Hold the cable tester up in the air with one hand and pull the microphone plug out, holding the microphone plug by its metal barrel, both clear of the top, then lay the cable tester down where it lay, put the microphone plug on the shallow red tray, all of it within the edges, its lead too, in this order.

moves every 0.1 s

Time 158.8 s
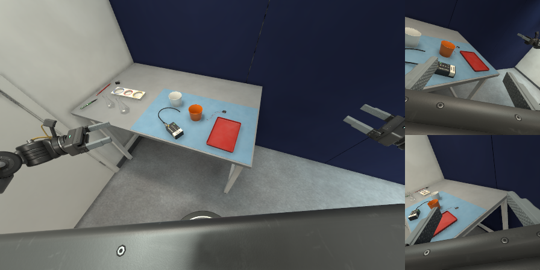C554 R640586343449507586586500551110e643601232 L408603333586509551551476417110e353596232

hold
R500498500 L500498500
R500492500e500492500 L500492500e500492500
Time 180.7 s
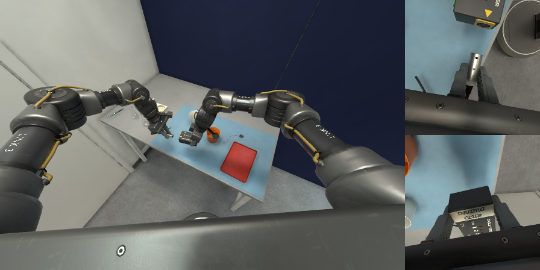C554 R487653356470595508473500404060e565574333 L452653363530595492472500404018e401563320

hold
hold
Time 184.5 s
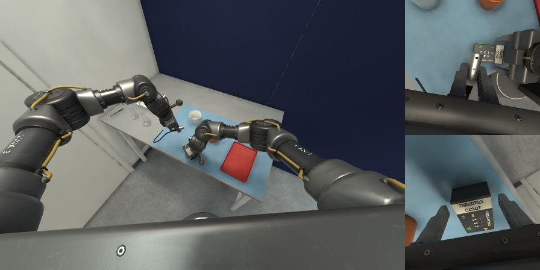C554 R486681350483595526418501443082e556596323 L468642366527595514546500411018e401564320

R516454488e521479513 L516500502501479500500
R526455483e529482511 L515500502500479500500
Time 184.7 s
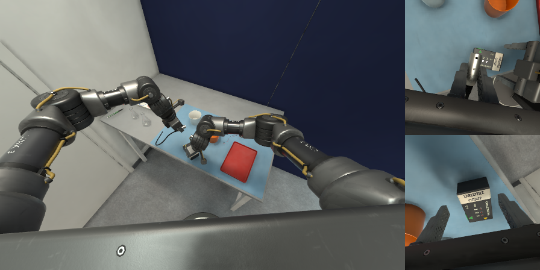C554 R489672348483595526418501443082e560592326 L471643366525595518558500419018e403565321

R534458480e534477511 L515499503500479500500
R541463478e536465514 L516499503500479500500
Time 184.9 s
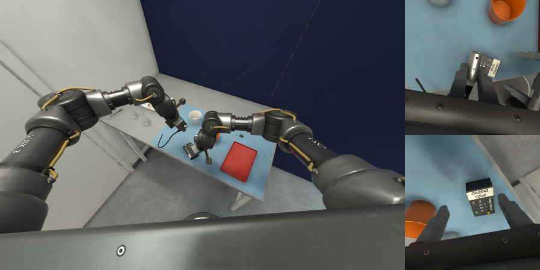C554 R496664344482595526418500443082e566589328 L474642367523595521569500428018e406566322

R544465477e535452516 L515500502500479500500
R545468476e534450514 L515500502500479500500
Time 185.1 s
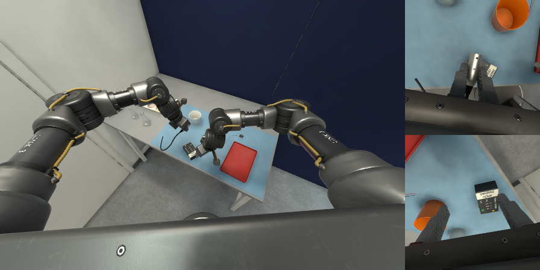C554 R504658340482595526418501443082e573580331 L477643368519595524578500438018e409567323

R545468475e532450510 L514499502500479500500
R543469476e532456506 L514500502500479500500
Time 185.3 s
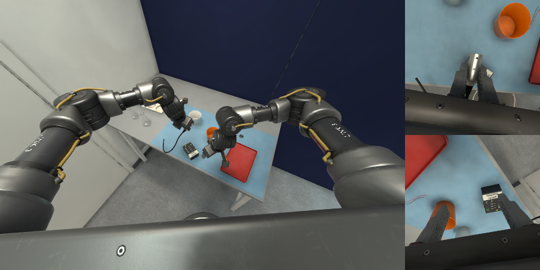C554 R512652335482595526418501443082e579571333 L479642368516595527586500449018e414567323

R541470477e528455503 L515500502500479500500e525497506
R534476481e523464500 L515500502500479501500e527491507
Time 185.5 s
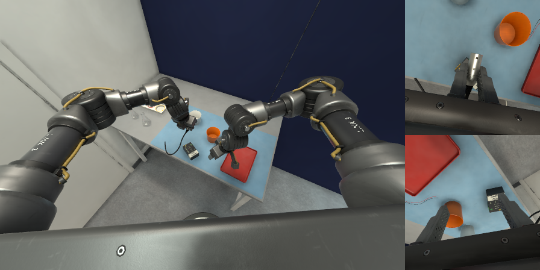C554 R520646331482595526418501443082e585563334 L482643369512595528592499462018e418567324

R525483487e518475499 L514499502501481501500e528487507
R514491492 L511499501501484500500e523488505
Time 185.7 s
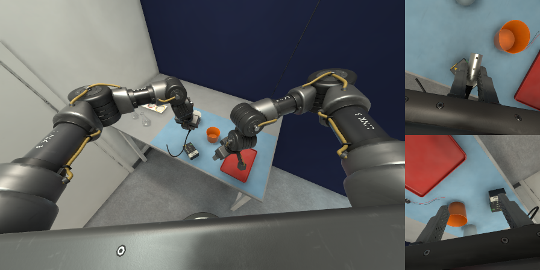C554 R524643329482595526418500443082e588557334 L485643369508595530596500474018e423565326

L507500501500488500500e517492503
Le508497501
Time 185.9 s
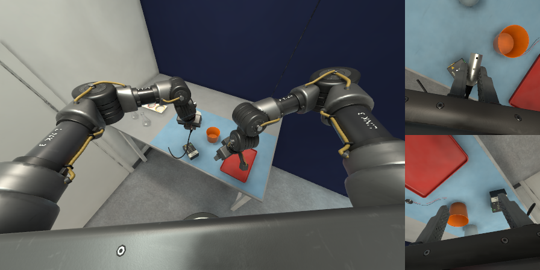C554 R524643329483595526418500443082e589556334 L486642369506595531598500481018e426563326

R499500500
L500500499500499500500
